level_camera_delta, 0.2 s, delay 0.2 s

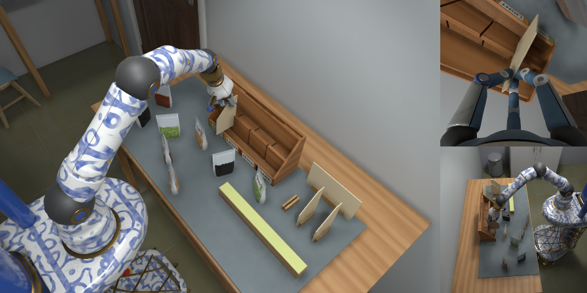R 29 874 879, 30 92 23, -62 0 79, 0, tips 0 -9 146, 5 4 146, -6 4 146. Base. Camera 1078, 0 79 61, 100 0 0

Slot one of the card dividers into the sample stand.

R511500509500500499527t500525483i477479478m523481479 B500500500
